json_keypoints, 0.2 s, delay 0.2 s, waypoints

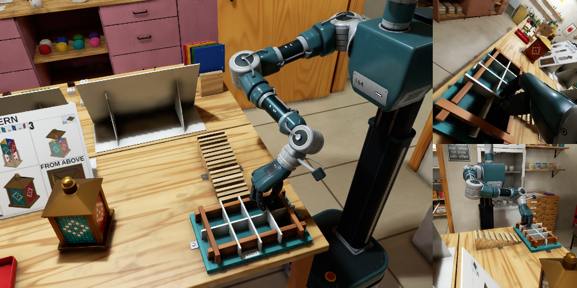R 505 99 65, 4 0 -100, 99 -13 4, 0, tips 15 41 125, 23 56 125, 6 55 126, -10 42 56, -22 42 51. Base. Camera 905 638 849, -33 -69 -64, -89 45 -3
{"arm": {"points": [500.2, 98.5, 185.2, 495.1, 100.1, 64.9, 514.9, 97.4, 65.7], "thumb": [15.0, 40.5, 124.5], "index": [23.5, 55.7, 125.5], "middle": [6.4, 55.3, 125.6], "ring": [-10.5, 42.4, 55.9], "little": [-22.0, 41.7, 51.0]}, "base": [0.0, 0.0, 0.000]}

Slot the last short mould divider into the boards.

{"arm": {"points": [500.4, 99.0, 173.2, 494.7, 100.1, 52.9, 515.4, 97.4, 53.7], "thumb": [15.8, 52.4, 120.5], "index": [22.1, 49.4, 123.1], "middle": [5.4, 49.2, 122.6], "ring": [-9.8, 41.9, 56.2], "little": [-21.3, 40.8, 51.8]}, "base": [0.0, -0.1, 0.000]}
